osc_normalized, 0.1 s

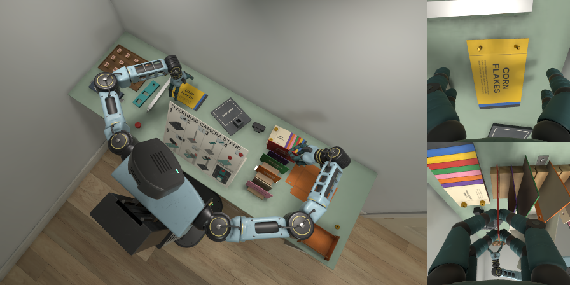R 536 -307 922, -9 56 -82, -99 -11 3, 0, tips 19 -8 130, 19 6 131, -19 7 131, -19 -7 131. L 501 377 829, 7 1 -100, 99 8 7, 112, tips 19 75 125, 19 -77 125, -19 -76 125, -19 76 125. Base. Camera 96 -219 2009, 22 20 -95, 64 -77 -2

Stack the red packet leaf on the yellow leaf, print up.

[-0.004, 0.098, 0.124, 0.002, 0.019, -0.016, 1.00, 0.000, 0.000, 0.000, 0.000, 0.000, 0.000, 0.000, 0.000, 0.000, 0.000, 0.000, 0.000, -0.008, -0.148, 0.079, -0.013, -0.086, -0.044, -1.00, 0.000, 0.000, 0.000, 0.000, 0.000, 0.000, 0.000, 0.000, 0.000, 0.000, 0.000, 0.000, 0.000, 0.000, 0.000]
